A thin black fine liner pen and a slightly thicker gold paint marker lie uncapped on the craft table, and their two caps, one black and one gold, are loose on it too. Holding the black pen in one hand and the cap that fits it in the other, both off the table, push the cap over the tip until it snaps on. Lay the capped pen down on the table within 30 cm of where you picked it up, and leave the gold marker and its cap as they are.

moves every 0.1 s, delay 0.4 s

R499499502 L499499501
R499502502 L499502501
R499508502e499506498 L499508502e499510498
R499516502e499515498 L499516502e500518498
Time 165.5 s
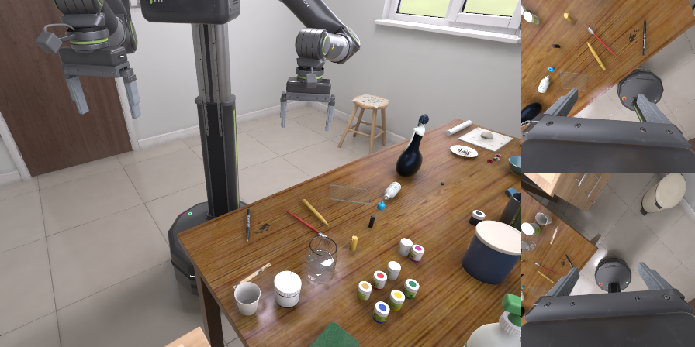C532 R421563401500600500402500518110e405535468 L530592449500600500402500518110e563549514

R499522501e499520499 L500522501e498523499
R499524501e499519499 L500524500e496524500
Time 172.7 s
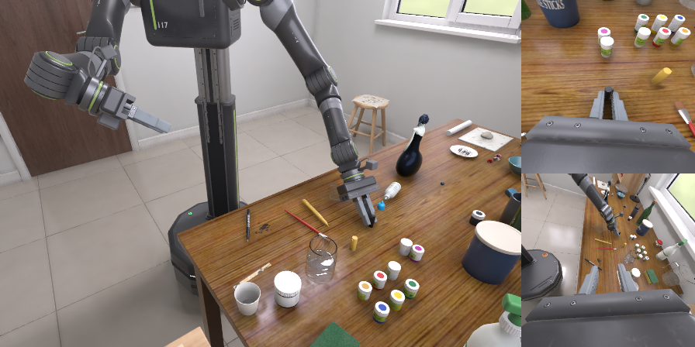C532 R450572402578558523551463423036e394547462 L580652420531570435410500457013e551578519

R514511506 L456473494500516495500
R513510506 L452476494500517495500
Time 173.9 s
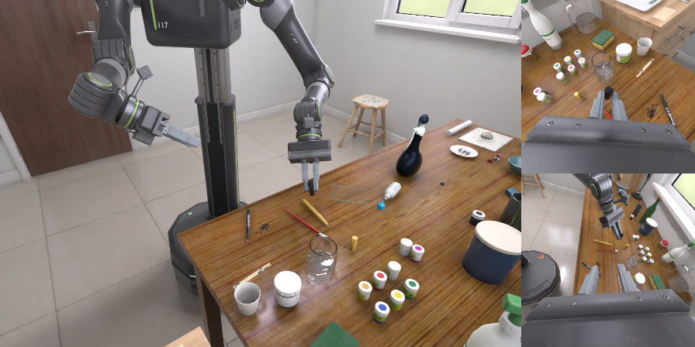C532 R463582406577559524551463423036e402548464 L530619413499567426404519519013e549579525

L452478497500518495500
L451478497500518495500
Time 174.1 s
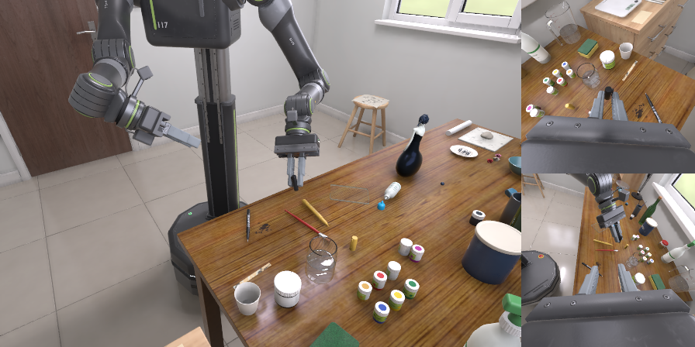C532 R463582406578559524551463423036e402548464 L519614411491568427408523532013e545582523

L452478497500518495500
L456479497500516495500
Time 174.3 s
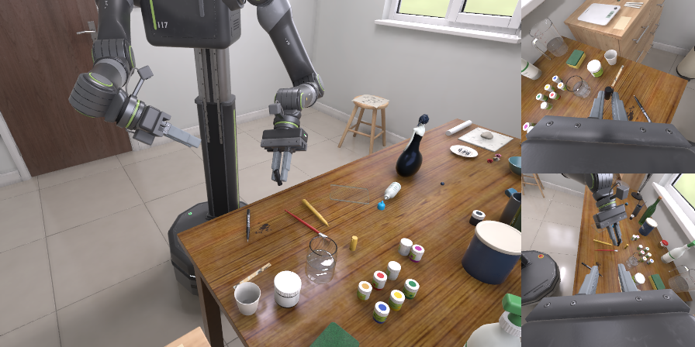C532 R463582406577559524551463423036e402548464 L508609410485568429415527545013e540585519

L461481498500515496500
L468485499500512497500
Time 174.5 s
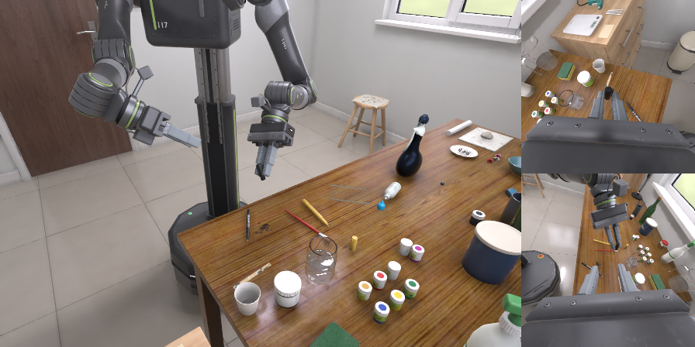C532 R463582406577559524551463423036e402548464 L498604409478569431423530556013e534588514

L474488499500509497500
L482491500500507498500
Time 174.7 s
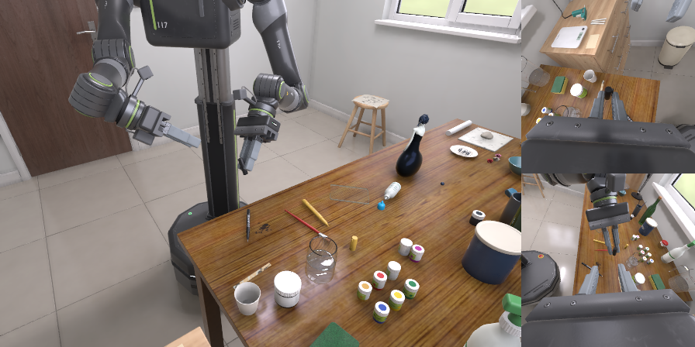C532 R463582406578559524551463423036e402548464 L485599408470571436435534568013e523591506

L489494500500504499500
L494497501500502500500
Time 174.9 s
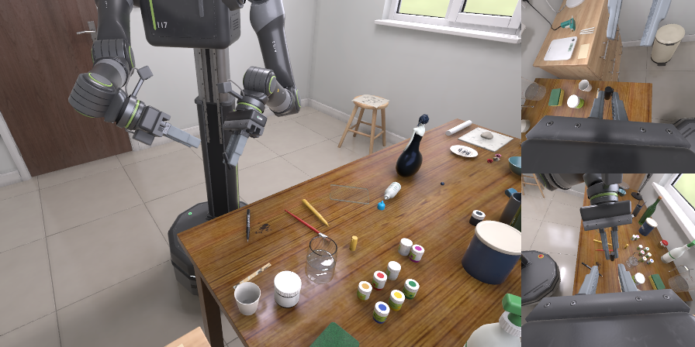C532 R463582406578559524551463422036e402548464 L478595407466571439442535574013e517591501

hold
hold
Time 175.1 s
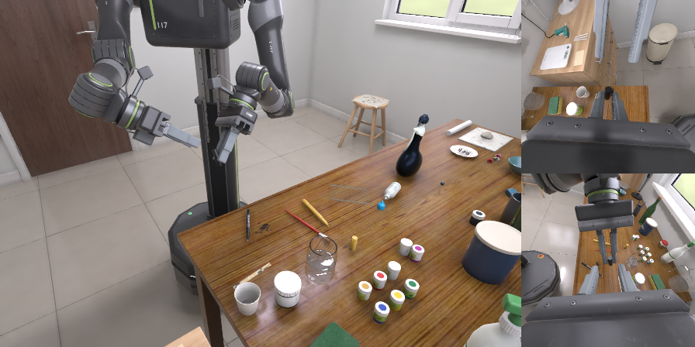C532 R463582406578559524551463423036e402548464 L473593406464572441447536577013e513592499

hold
hold
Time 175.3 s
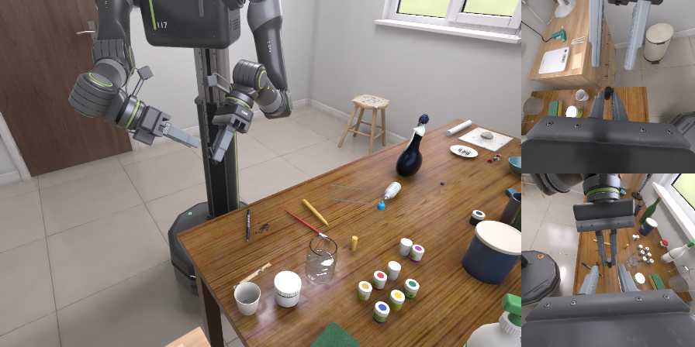C532 R463582406578559524551463422036e402548464 L472593406463572442449537578013e512592498

L499499501
R498499502
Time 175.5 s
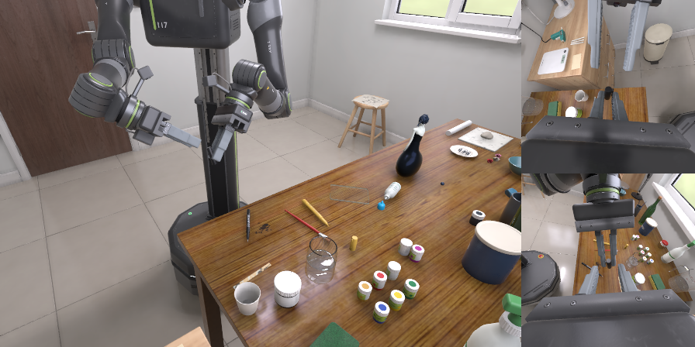C532 R463582406577559524551463422036e402548464 L472593406463572442449536578013e512592498

hold
R498498503
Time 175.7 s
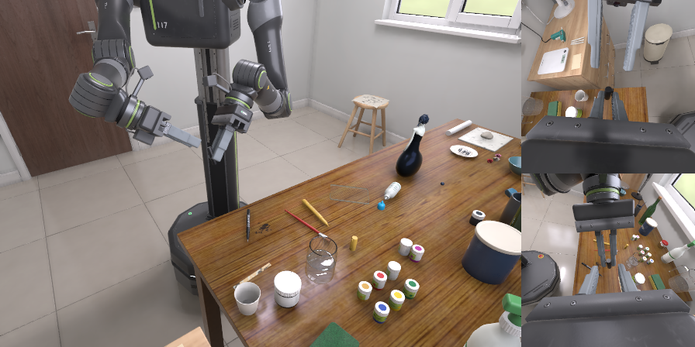C532 R463582406578559524551463423036e402548464 L472593406463572442449536578013e512592498

hold
hold
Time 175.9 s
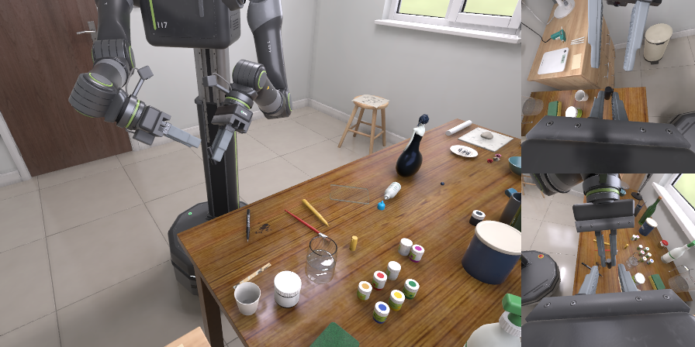C532 R463582406577559524551463423036e402548464 L472593406463572442449536578013e512592498

R504502504
R508505505
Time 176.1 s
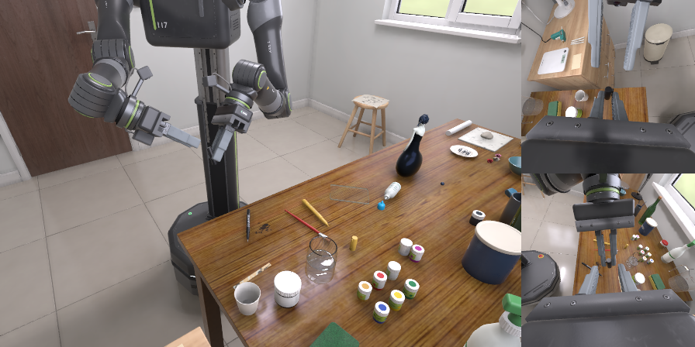C532 R463582405578559524551463423036e402548464 L472593406463572442449536578013e512592498

R511507505
R512508505
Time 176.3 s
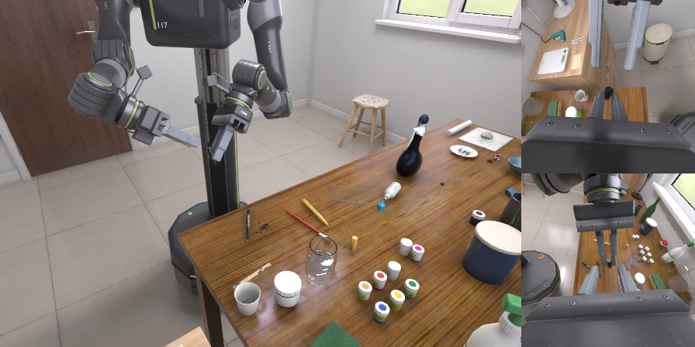C532 R462582406578559524551463422036e402549465 L472593406463572442449536578013e512592498

R511507505
R509506506
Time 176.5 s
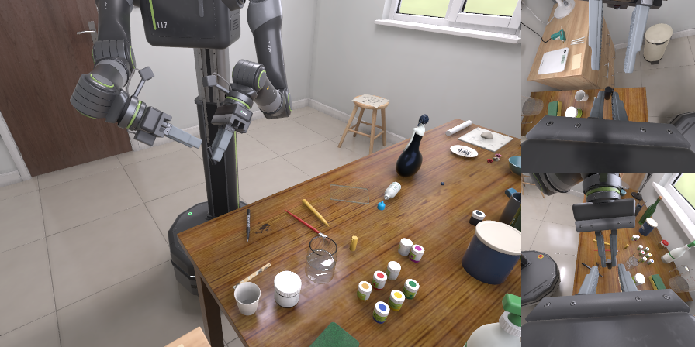C532 R464583406578559524551463423036e402549465 L472593406463572442449536578013e512592498

R506504505500501500500
R503502504
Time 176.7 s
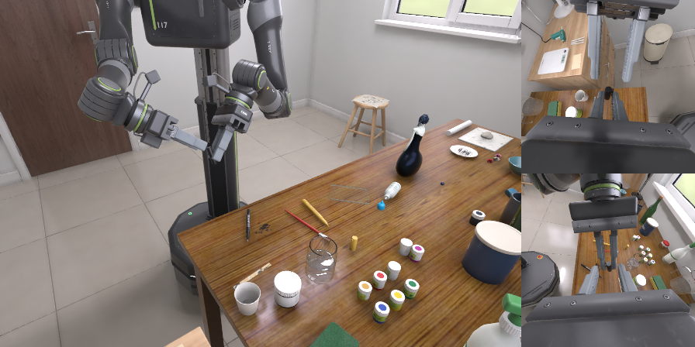C532 R468585407578559524551463423036e405548465 L472593406463572442449536578013e512592498

R501500503500500500500
hold
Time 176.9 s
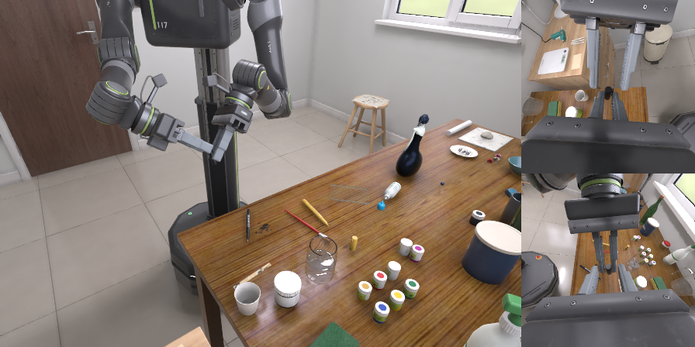C532 R469587407577559524551463423036e405548465 L472593406463572442449536578013e512592498

hold
hold
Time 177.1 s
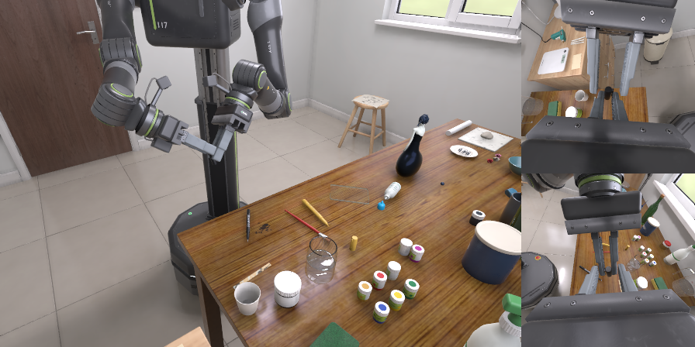C532 R471588408578559523551463422036e406548465 L472593406463572442449536578013e512592498

R498498503500500500464
hold
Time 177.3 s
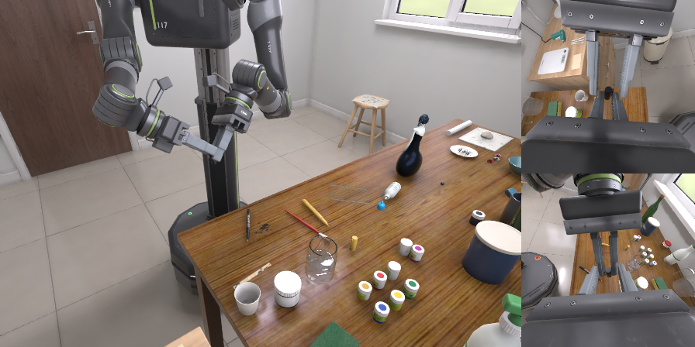C532 R471588408577559523551464422036e407547465 L472593406463572442449536578013e512592498

hold
R499499503
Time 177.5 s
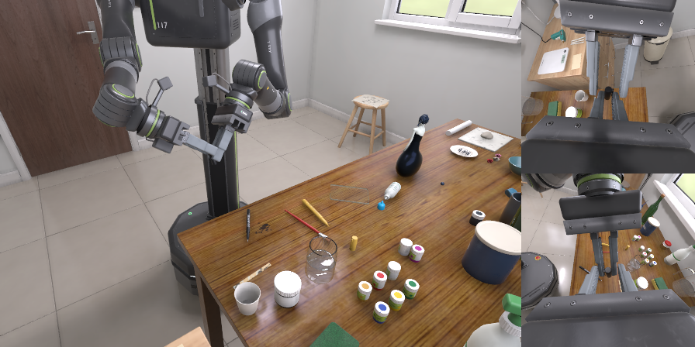C532 R471588408578559523551464422036e407547465 L472593406463572442449536578013e512592498

hold
hold
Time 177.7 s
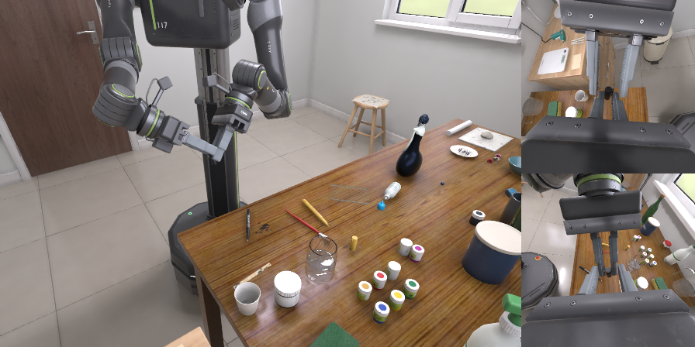C532 R471588408577559524551464422036e407547465 L472593406463572442449536578013e512592498

hold
hold
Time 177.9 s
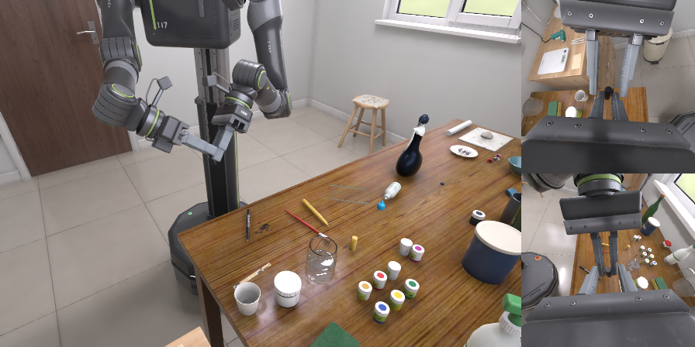C532 R471588408577559524551464422022e407547465 L472593406463572442449536578013e512592498

hold
hold
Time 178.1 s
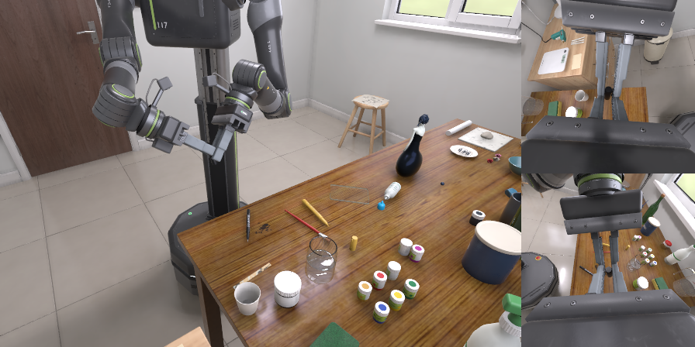C532 R471588408577559524551464422014e407547465 L472593406463572442449536578013e512592498

L499499501500500499523
hold
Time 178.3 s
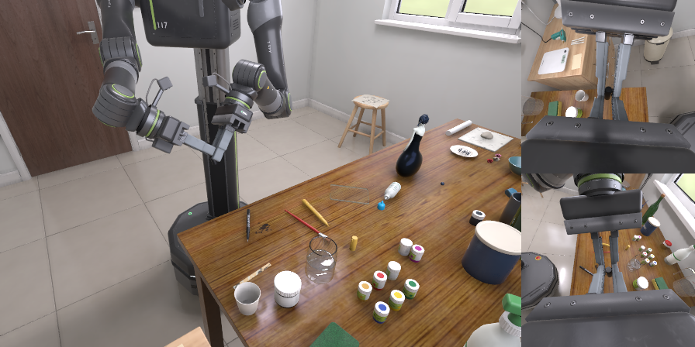C532 R471588408577559524551464422013e407547465 L472593406463572442449536578013e512592498

hold
hold
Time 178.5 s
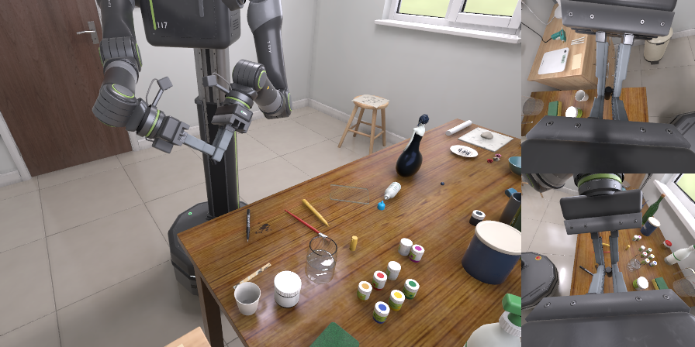C532 R471588408577559524551464422013e407547465 L472593406463572442449536578013e512592498

L499499502500500500500
hold
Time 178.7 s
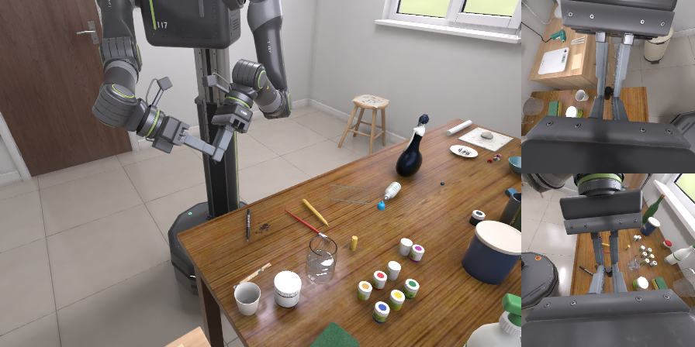C532 R471588408577559524551464422013e407547465 L472593406463572442449537578013e512592498

L502495505
L506488511
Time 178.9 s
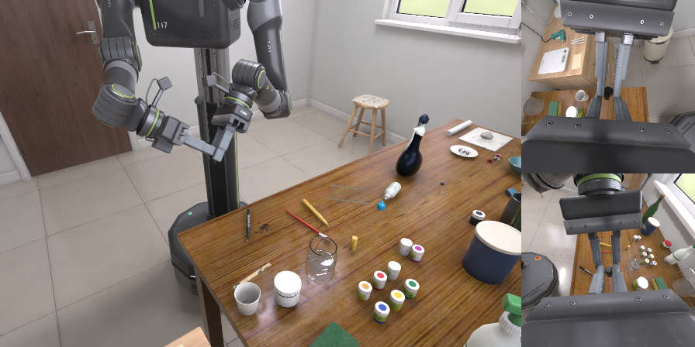C532 R471588408577559524551464422013e407547465 L472593406463573442449537578035e512592497

L511490516504495500500
L515502517509488500500
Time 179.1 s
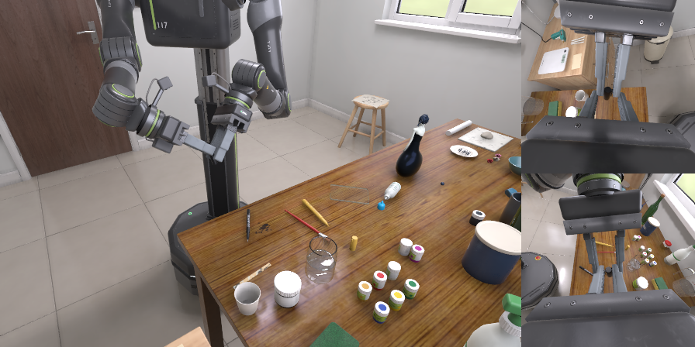C532 R471588408577559524551464422013e407547465 L472593406463572442449537578036e512592498

L516518514513482500500
L513532510516478499500
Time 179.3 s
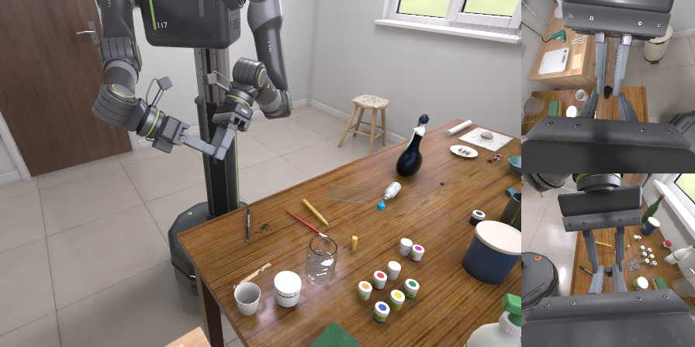C532 R471588408577559524551464422013e407547465 L473591408463573442449536578036e512591498

L511539507518476499500
L510540506517476500500
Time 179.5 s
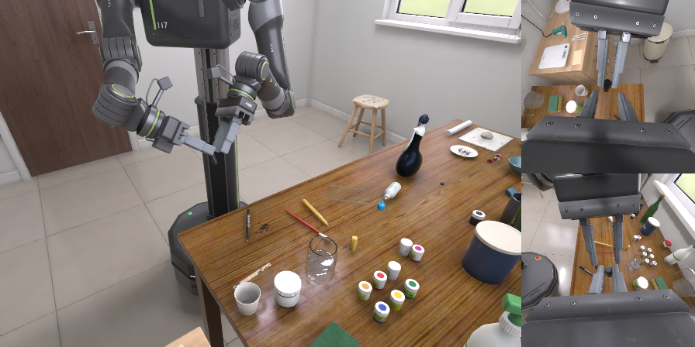C532 R471588408577559524551464422013e407547465 L477591412468576444442531575036e515591499

L511540507517477500500
L511539508518477499500
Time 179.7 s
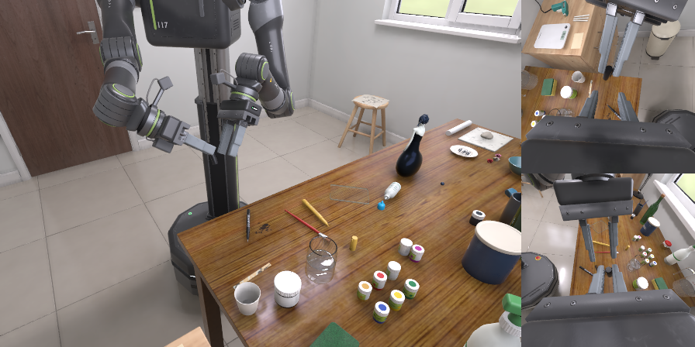C532 R471588408577559524551464422013e407547465 L480595414475581447433525570036e514592500

L510539508517476499500
L509539508517476499500
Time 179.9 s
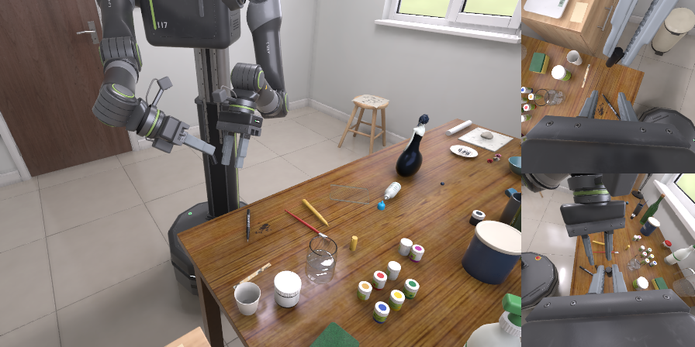C532 R471588408577559524551464422013e407547465 L482605415484588455421516559036e510593501

L509537508516478500500
L508534507514480500500
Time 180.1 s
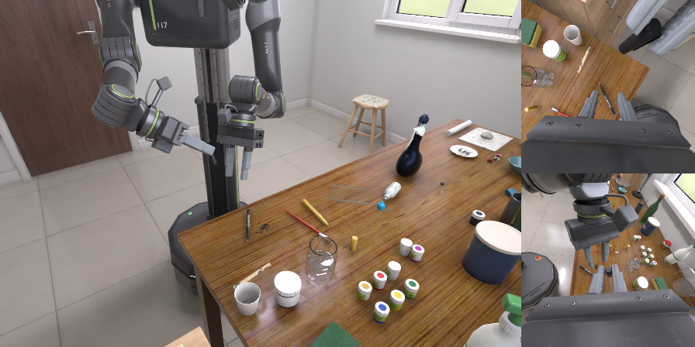C532 R471588408577559524551464422013e407547465 L485614416491593465411508545036e507593501

L506530506512485500500
L503525504508490500500
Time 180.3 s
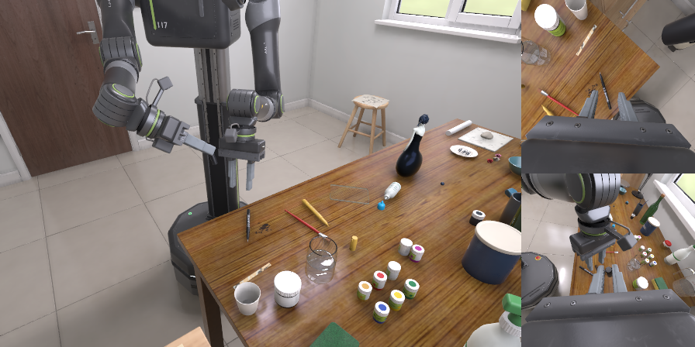C532 R471588408577559523551464422013e407547465 L487623418497597477404503529036e506593499

L502519503504494499500
L500513503502497500500
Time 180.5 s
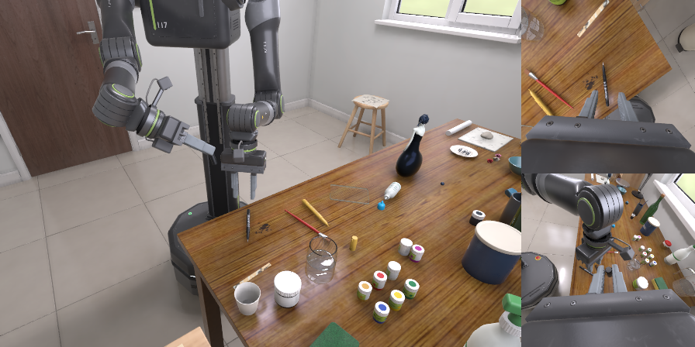C532 R471588408577559523551464422013e407547465 L489632419499599489401501512036e506592496

L499506501
L500502501
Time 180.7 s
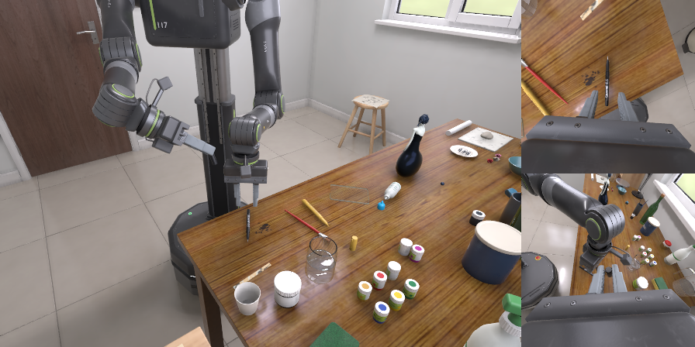C532 R471588408577559523551464422013e407547465 L490638420500600497400500502036e506591494

hold
hold
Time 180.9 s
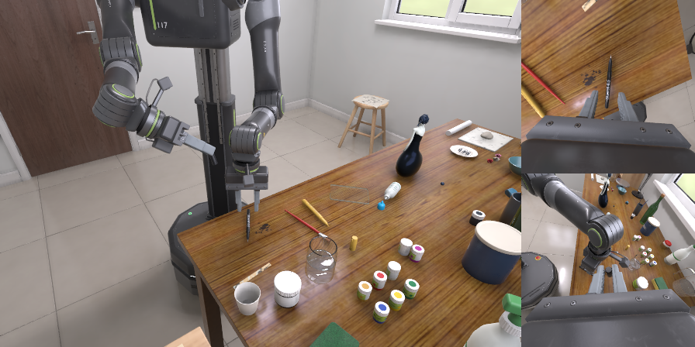C532 R471588408577559524551464422013e407547465 L491643421500600500400500498036e506591493

hold
L499504497
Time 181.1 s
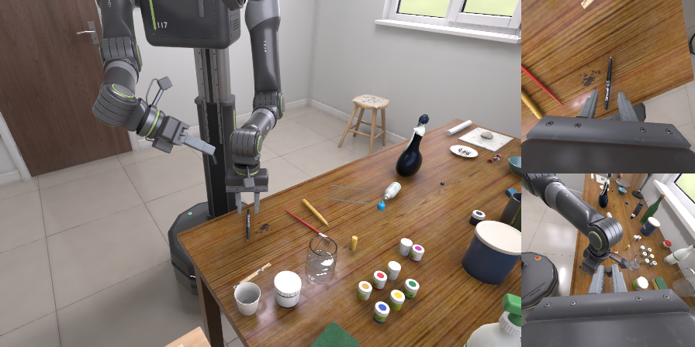C532 R471588408577559524551464422013e407547465 L490644421500600500400500498036e506591493

L499511493
L499516492
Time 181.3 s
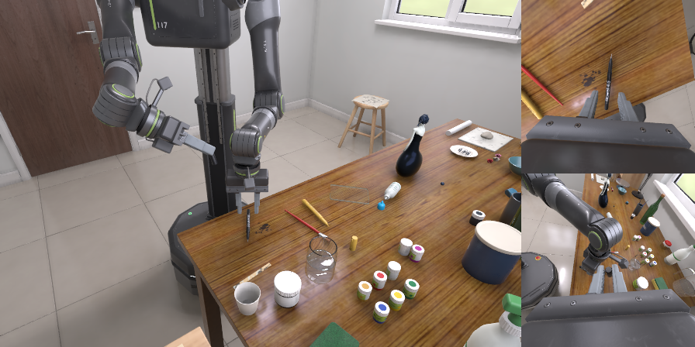C532 R471588408577559524551464422013e407547465 L491644421500600500400500498036e506591493

L499518493
L499517497
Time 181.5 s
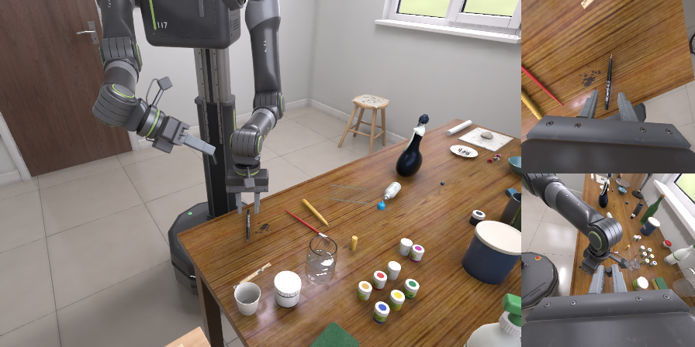C532 R471588408577559524551464422013e407547465 L491644421500600500400500498036e506591493

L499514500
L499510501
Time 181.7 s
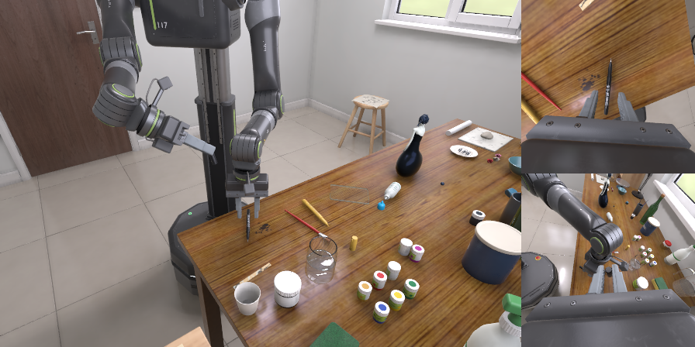C532 R471588408577559524551464422013e407547465 L491649418500600501400500498036e505590490

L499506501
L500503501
